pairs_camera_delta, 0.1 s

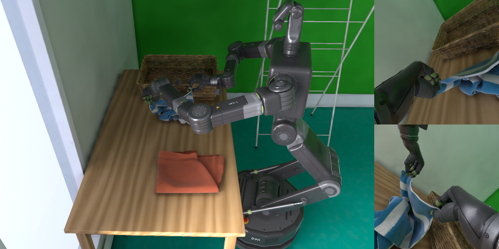R 15 -189 1731, -57 47 67, -77 -59 -25, 0, tips 16 38 125, 22 50 126, 4 48 125, -13 47 122, -27 49 110. L -171 -118 1662, -8 68 73, 48 67 -57, 0, tips 17 -46 121, 22 -62 126, 4 -57 125, -12 -53 122, -28 -55 109. Base. Camera 1080, 0 -78 -62

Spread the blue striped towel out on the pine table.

R: position x=-3 y=-12 z=-19 rotation rx=-4.5 ry=-1.6 rz=-2.0 thumb thumb_x=+3 thumb_y=+35 thumb_z=-18 index index_x=-3 index_y=-21 index_z=-10 middle middle_x=+1 middle_y=-8 middle_z=-5 ring ring_x=+0 ring_y=+0 ring_z=+0 little little_x=+0 little_y=+0 little_z=+0 | L: position x=+4 y=-7 z=-29 rotation rx=+0.5 ry=-2.7 rz=-2.2 thumb thumb_x=+2 thumb_y=-21 thumb_z=-11 index index_x=-2 index_y=+19 index_z=-7 middle middle_x=+0 middle_y=+9 middle_z=-4 ring ring_x=+0 ring_y=+0 ring_z=+0 little little_x=+0 little_y=+0 little_z=+0 | base forward=+0 left=+0 turn_left=+0.0
